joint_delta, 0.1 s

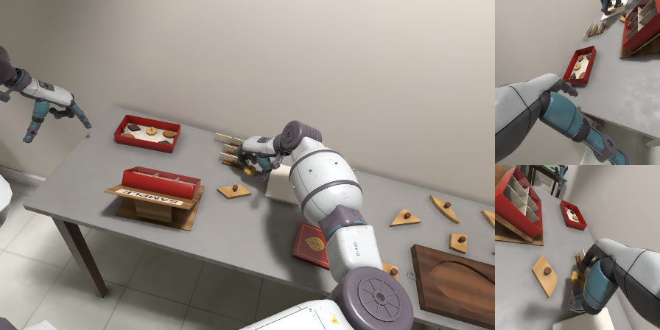R joints 122 40 -90 83 113 -58 -44, 836 -96 52, 1 2 -100, 20 98 2, 18, tips 24 31 133, 25 84 135, 9 55 85. L joints 50 105 -25 121 97 -41 0, 586 469 80, -6 3 -100, -90 42 7, 106, tips 69 40 133, 33 -130 154, 8 -44 91. Torso joints 288. Base. Camera 192 -356 802, 64 27 -72, 52 -84 14

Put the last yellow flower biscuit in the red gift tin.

R501465496507492513523497t500501500i500497499m500500500 L500499500500500500500499i500500500m500500500 B500500500
